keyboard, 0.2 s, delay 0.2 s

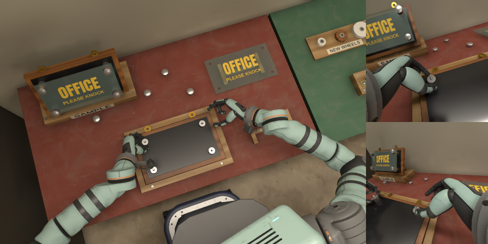R 114 1070 274, -74 62 -26, -32 2 95, 27, tips 13 12 105, 13 66 106, 6 37 62. L -112 1119 197, 46 86 22, 47 -2 -88, 16, tips 13 -19 105, 13 -58 106, 6 -38 54. Base. Camera 1163, 1 97 23, 100 -2 0

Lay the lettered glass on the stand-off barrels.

L> a5 r23 s2 z11 middle 0 0 1
